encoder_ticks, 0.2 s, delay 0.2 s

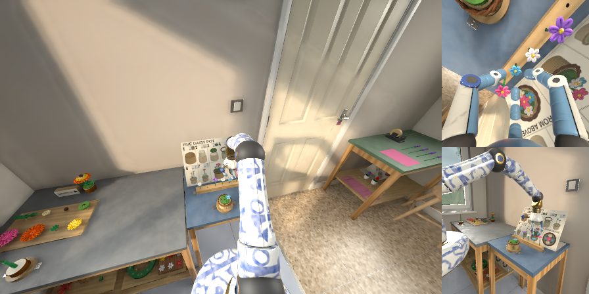R joints 24 52 6 72 -6 56 -17, 602 -198 107, 0 1 -100, 100 0 0, 36, tips 0 -26 147, 22 13 147, -22 13 147. Torso joints 511. Base. Camera 21 117 811, 74 -32 -59, -39 -92 0
2320,2642,2121,2868,1984,2684,1859,36,0,-26,147,22,13,147,-22,13,147,511,0,0,2048

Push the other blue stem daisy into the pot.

2319,2657,2119,2871,1983,2665,1860,36,0,-26,147,21,12,147,-22,13,147,510,0,0,2048
